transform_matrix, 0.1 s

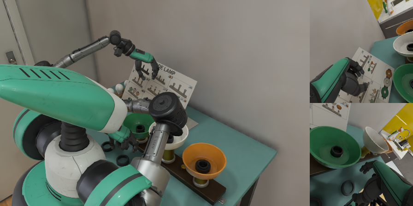R 289 121 89, 0 -1 -100, 59 -81 0, 70, tips 15 4 124, 24 89 125, 7 90 125, -10 40 66, -21 39 60. L 539 229 274, 10 -10 -99, -70 70 -15, 27, tips 15 -25 125, 21 -68 125, 4 -67 125, -13 -68 122, -27 -71 109. Base. Camera -137 -504 823, 57 59 -57, 71 -70 -1
right matrix: 0.805 0.593 -0.003 0.289 0.593 -0.805 -0.008 0.121 -0.007 0.004 -1.000 0.089; gripper: 0.070; thumb: 0.015 0.004 0.124; index: 0.024 0.089 0.125; middle: 0.007 0.090 0.125; ring: -0.010 0.040 0.066; little: -0.021 0.039 0.060
left matrix: -0.710 -0.696 0.103 0.539 -0.704 0.703 -0.102 0.229 -0.001 -0.145 -0.989 0.274; gripper: 0.027; thumb: 0.015 -0.025 0.125; index: 0.021 -0.068 0.125; middle: 0.004 -0.067 0.125; ring: -0.013 -0.068 0.122; little: -0.027 -0.071 0.109
base: 0.000 0.000 0.000

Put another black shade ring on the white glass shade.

right matrix: 0.799 0.602 0.003 0.285 0.602 -0.799 -0.001 0.129 0.002 0.003 -1.000 0.059; thumb: 0.014 0.005 0.125; little: -0.022 0.040 0.059
left matrix: -0.711 -0.696 0.103 0.539 -0.704 0.703 -0.103 0.229 -0.001 -0.145 -0.989 0.273; thumb: 0.015 -0.025 0.124; index: 0.021 -0.069 0.125; ring: -0.013 -0.069 0.122; little: -0.027 -0.070 0.109
